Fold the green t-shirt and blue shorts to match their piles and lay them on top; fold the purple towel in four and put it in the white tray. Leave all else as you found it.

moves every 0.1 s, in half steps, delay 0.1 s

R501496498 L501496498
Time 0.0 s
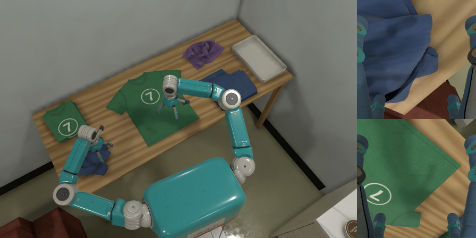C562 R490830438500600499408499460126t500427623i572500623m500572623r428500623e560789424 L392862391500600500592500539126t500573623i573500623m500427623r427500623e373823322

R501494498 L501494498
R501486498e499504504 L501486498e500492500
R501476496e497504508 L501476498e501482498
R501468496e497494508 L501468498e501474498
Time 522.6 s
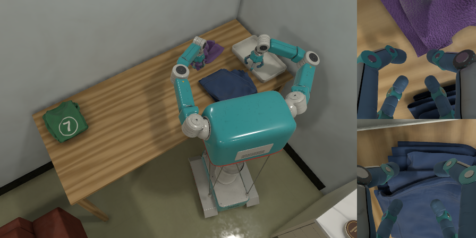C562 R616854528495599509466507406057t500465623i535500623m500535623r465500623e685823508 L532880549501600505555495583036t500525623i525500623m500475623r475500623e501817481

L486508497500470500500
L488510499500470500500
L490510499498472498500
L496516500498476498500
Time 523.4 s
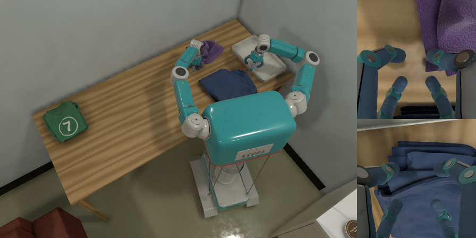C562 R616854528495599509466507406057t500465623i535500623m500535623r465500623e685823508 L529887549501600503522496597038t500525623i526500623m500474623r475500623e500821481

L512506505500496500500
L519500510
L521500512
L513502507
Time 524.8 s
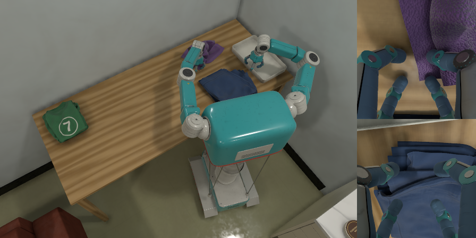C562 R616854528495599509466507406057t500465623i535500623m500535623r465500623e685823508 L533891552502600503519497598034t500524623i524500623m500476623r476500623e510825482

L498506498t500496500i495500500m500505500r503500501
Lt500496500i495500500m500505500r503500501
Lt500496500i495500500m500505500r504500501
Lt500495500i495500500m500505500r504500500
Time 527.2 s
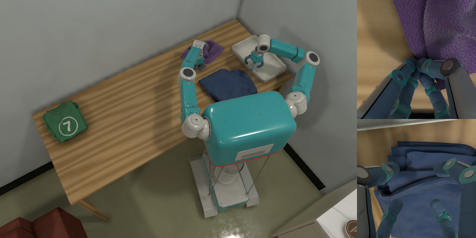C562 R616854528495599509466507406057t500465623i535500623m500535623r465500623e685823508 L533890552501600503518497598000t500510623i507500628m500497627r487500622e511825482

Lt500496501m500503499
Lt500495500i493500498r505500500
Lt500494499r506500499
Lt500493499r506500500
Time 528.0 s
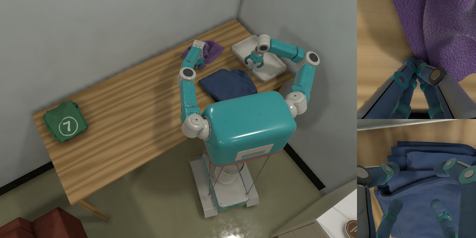C562 R616854528495599509466507406057t500465623i535500623m500535623r465500623e685823508 L533890552501600503518497598000t500504626i508500628m500493628r493500627e511825482

Lt500472479i455500467m500543467r536500467
Lt500463465i445500442m500554442r545500443
Lt500464464i446500439m500553440r545500443
Li446500440r545500445
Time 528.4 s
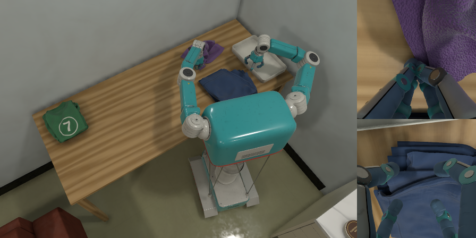C562 R616854528495599509466507406057t500465623i535500623m500535623r465500623e685823508 L533890552502600503519496598000t500502624i506500628m500495627r494500626e510825482

L496512498t500465466
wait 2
L494504497500500502500
L492496495502500502500
L491482493504500502500
L493470491504500502500
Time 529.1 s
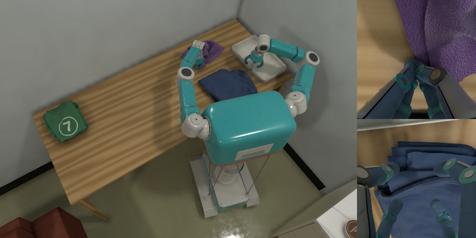C562 R616854528495599509466507406057t500465623i535500623m500535623r465500623e685823508 L532889552501600504519496598000t500502624i506500628m500495627r494500626e508824482

L495464492504500502500
L495464492504500502500
R500498498 L495468493504500502500
L497476494504500502500t500499499i494500498m500505498r503500497
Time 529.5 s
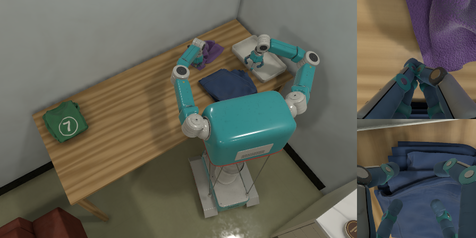C562 R616854528495599509466507406057t500465623i535500623m500535623r465500623e685823508 L531883550499600507519493598000t500502624i506500628m500495627r494500626e502819481

L498486496t500501499i497500496m500502496
Lr504500497
Lt500499498i495500495
Lt500492495i484500489m500515490r516500491
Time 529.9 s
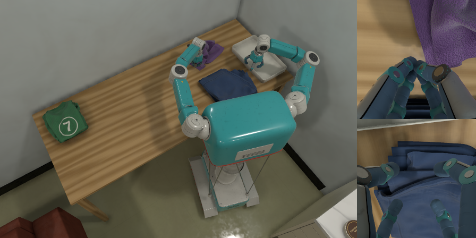C562 R616854528495599509466507406057t500465623i535500623m500535623r465500623e685823508 L530881550498600508519492598000t500504624i508500627m500493626r491500626e499817481

Li483500489m500516490r517500490
Lt500496498i490500494m500509495r510500495
L502498498t500497498i491500495m500508495
Li491500495r509500496
hold
Lm500509495r509500495
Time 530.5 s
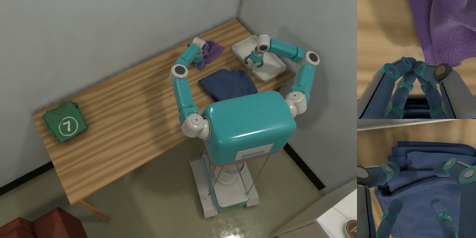C562 R616854528495599509466507406057t500465623i535500623m500535623r465500623e685823508 L531881550498600508519492598000t500504623i508500626m500494625r492500625e499817481

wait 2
Lt500499498i494500496m500506496r506500496
Lt500509500i504500498m500496498r496500498
Lt500519500i516500499m500484499r484500499
Lt500522500i519500499m500481499r481500499
Lt500515500i515500500r485500500
Lm500491500
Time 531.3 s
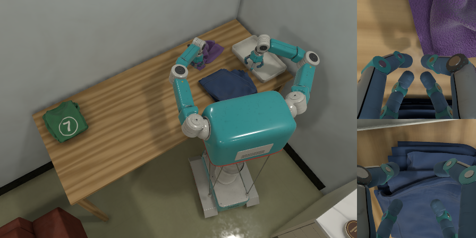C562 R616854528495599509466507406057t500465623i535500623m500535623r465500623e685823508 L531881550498600508519492598024t500520623i519500624m500483623r481500624e499817481

Lr497500500
Lt500500501
Li500500499
Lt500499500r501500500
hold
Lt500499500i499500500
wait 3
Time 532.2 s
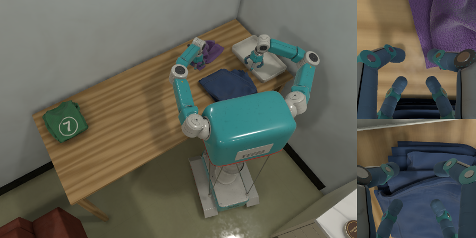C562 R616854528495599509466507406057t500465623i535500623m500535623r465500623e685823508 L531881550498600508519492598038t500526623i526500623m500474623r474500623e499817481

hold
R490496499500502500500t500505500i495500500m500495500r505500500
R478496500500504502500e481490508
R462496503500506502500t500501500i498500500m500498500r502500500e475478512
R451494506500506504500t500507498i488500497m500488497r512500497e465472515
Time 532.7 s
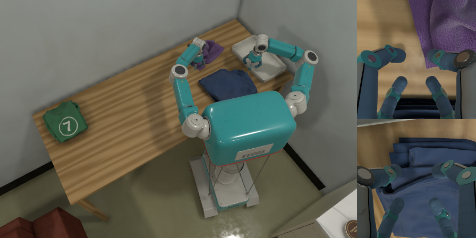C562 R612854529495599509464506407049t500469623i531500623m500531623r469500623e683822509 L531881550498600508519492598038t500526623i526500623m500474623r474500623e499817481

R441494507498508504500t500501500i499500500m500499500r501500500e458476516
R437494506498510504500t500506499i491500498m500491498r509500498e446484517
R435492506500510504500t500498501i504500501m500504501r496500501
R435494506499510506500
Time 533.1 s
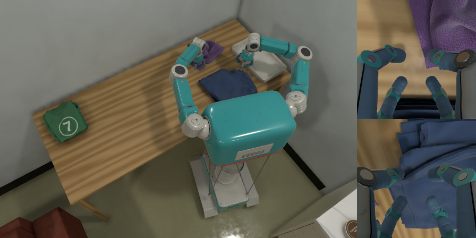C562 R599853530493599508458504409038t500473622i525500622m500525622r475500622e673817512 L531881550498600508519492598038t500526623i526500623m500474623r474500623e499817481

R437494506497510506500
R437494506500508504500
R439494507500508504500
R445494505500508504500
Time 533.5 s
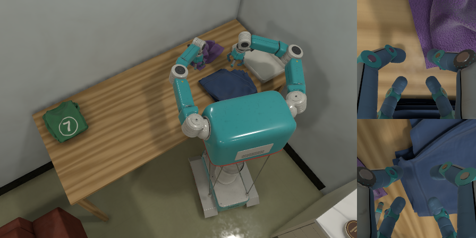C562 R585852532490599508452502412046t500471623i530500623m500530623r471500623e661817515 L531881550498600508519492598038t500526623i526500623m500474623r474500623e499817481

R459496504500506504500
R474496502500504502500
R488496499
hold
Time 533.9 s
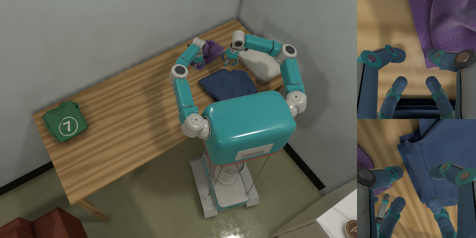C562 R577852534488599507448500415046t500471623i530500623m500530623r471500623e652817515 L531881550498600508519492598038t500526623i526500623m500474623r474500623e499817481

R500496498
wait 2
R500498498
L498498498 B500500499
R502498498500502500500 L496498498 B500500497
R506498499 L492496495500498500500 B500500493
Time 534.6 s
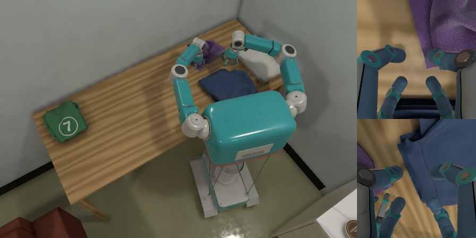C562 R577852534488599507448500414046t500471623i530500623m500530623r471500623e652817515 L531881550498600508519492598038t500526623i526500623m500474623r474500623e499817481

R514496499500502500500 L493496493 B500500488
R518496497500504500500 L491496493500498500500 B500500484
R518496499 L487496491 B500499482
R514498499500502500500 L479498489500496500500 B500498481
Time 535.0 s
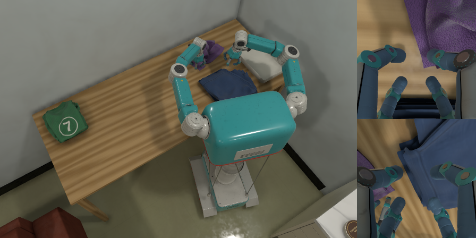C562 R583852534489599508444500417046t500471623i530500623m500530623r471500623e656817513 L532881551499600508520492598038t500526623i526500623m500474623r474500623e499816483

R512498499500502500500 L473498487500494500500 B500498479
R510496498 L468496485500492500500 B500497478
R510496500500502500500 L466496485500492500500 B500496477
R508498498 L464498484500492500500 B500495478
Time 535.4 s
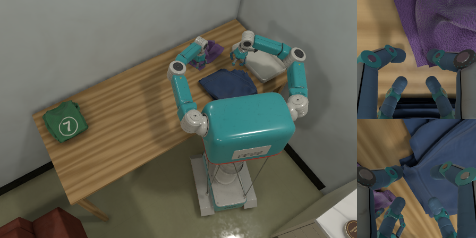C562 R592852534489599509438500422046t500471623i530500623m500530623r471500623e664817508 L535881552499600508522492597038t500526623i526500623m500474623r474500623e496815486

R506498498 L464498483500492500500 B500494479
L463496483500492500500 B500493480
L465496484500492500500 B500492481
L467496484500492500500 B501491483
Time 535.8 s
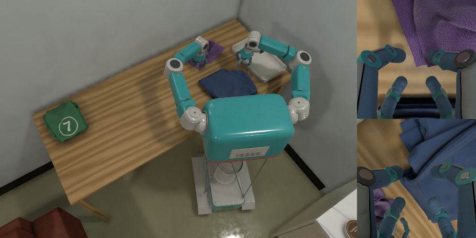C562 R600852533490599509433500426046t500471623i530500623m500530623r471500623e671817503 L535881552499600508522492597038t500526623i526500623m500474623r474500623e492814490

R498496500500498500500 L471498486500494500500 B502490485
R496498500 L477498488500494500500 B502489489
R492498501500496500500 L479498488500494502500 B502489494
R488496499 L481496488
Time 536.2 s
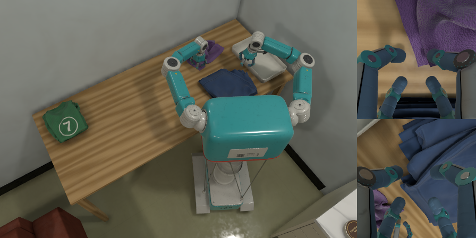C562 R605852532490599509430500428046t500471623i530500623m500530623r471500623e673817499 L534881551499600508521492597038t500526623i526500623m500474623r474500623e489813491

R488496499502498500500 L485496492500498500500
R490498501502498500500 L489498495
R494498501500498500500 L492498497500498500500
L496496496500498500500
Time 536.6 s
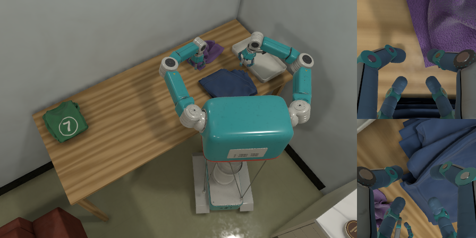C562 R603852532490599510431500427046t500471623i530500623m500530623r471500623e672817499 L531881550498600508520492598038t500526623i526500623m500474623r474500623e486813491

R498496498
hold
hold
hold
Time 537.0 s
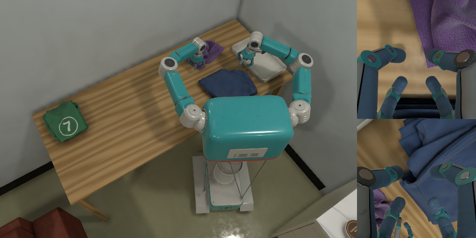C562 R602852532490599509432500427046t500471623i530500623m500530623r471500623e671817499 L530881549498600508519492598038t500526623i526500623m500474623r474500623e485813490

L500498496498496500500 B500500500
L497500494496492500500
L497502490492488503500
L495508492488484503500
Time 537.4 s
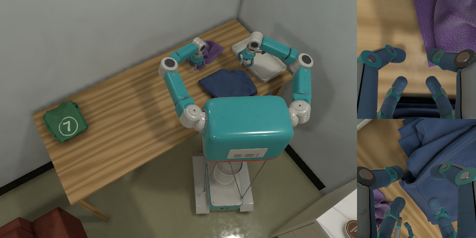C562 R602852532490599510432500427046t500471623i530500623m500530623r471500623e671817499 L530881548498600507516494598038t500526623i526500623m500474623r474500623e486813490

L497512492486480504500
L497512492486476504500
L499518494489480505500
L500522498492484505500
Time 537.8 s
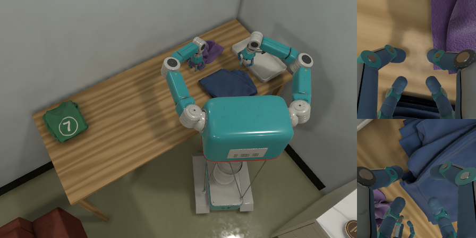C562 R602852532490599509432500427046t500471623i530500623m500530623r471500623e671817499 L529884547495600497502504600038t500526623i526500623m500474623r474500623e489815492

L500520502494488505500
L504512504496490502500
L511504511
L516500516
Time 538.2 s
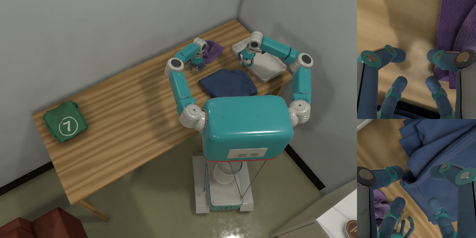C562 R602852533490599509432500427046t500471623i530500623m500530623r471500623e671817499 L530888548493599491491508599038t500526623i526500623m500474623r474500623e494818493

L513502513
L507506505
L502510500
L500508498
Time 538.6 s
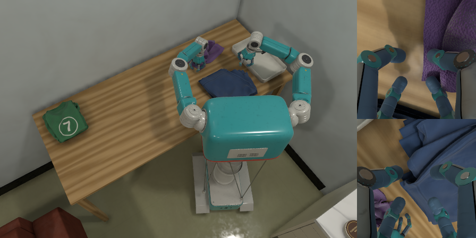C562 R602852533490599509432500427046t500471623i530500623m500530623r471500623e671817499 L532889550493599491491509599038t500526623i526500623m500474623r474500623e499820495

L500506498
hold
Lr499500500
hold
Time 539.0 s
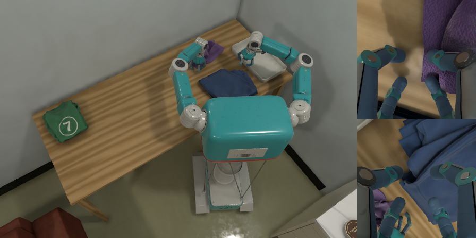C562 R602852532490599510432500427046t500471623i530500623m500530623r471500623e671817499 L533890551493599491491508599037t500525623i526500623m500474623r475500623e499820495

L498504498t500502501
L496504496r498500501
L493504493
L489504489498502500500t500503501
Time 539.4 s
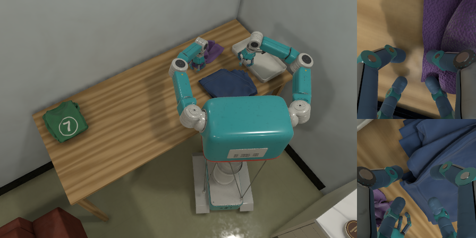C562 R602852532490599509432500427046t500471623i530500623m500530623r471500623e671817499 L532890551493599492491508599037t500525623i526500623m500474623r475500623e499820495

L484504486498504500500
L482504482
L480504482498504502500
L480504482
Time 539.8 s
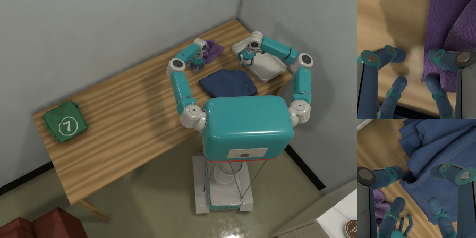C562 R602852532490599509432500427046t500471623i530500623m500530623r471500623e671817499 L530890549493599492493508599039t500526623i526500623m500474623r474500623e495820494

L480504482498504500500
L480506480498504500500
L480506482498504500500
L480504482498504500500t500500501
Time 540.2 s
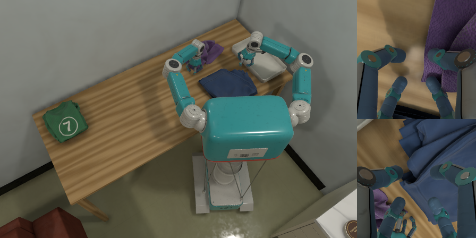C562 R602852532490599509432500427046t500471623i530500623m500530623r471500623e671817499 L527890546493599492496508600039t500527623i526500623m500474623r474500623e490819492

L482504484
L484506486498502500500
L489506489
hold
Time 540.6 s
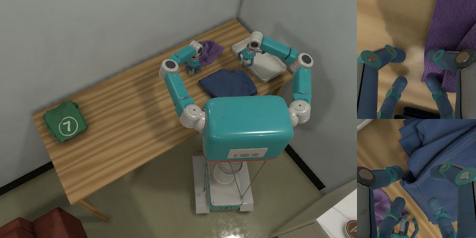C562 R602852532490599509432500427046t500471623i530500623m500530623r471500623e671817499 L524890543493599492498508600039t500526624i526500623m500474623r474500623e486818491

Lt500500499r500500501
L495506494
hold
L495504494
L495500494500502500500t500500501
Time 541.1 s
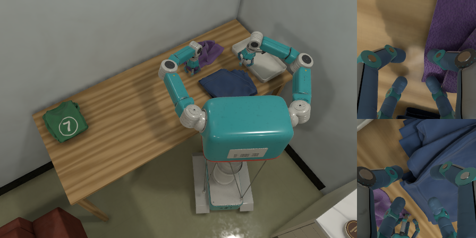C562 R602852532490599509432500427046t500471623i530500623m500530623r471500623e671817499 L523890543493599492499508600039t500526623i526500623m500474623r474500623e485818490

L497494494502504500500
L498488496506504499500
L500482498508506497500
L500482498506506497500r500500499
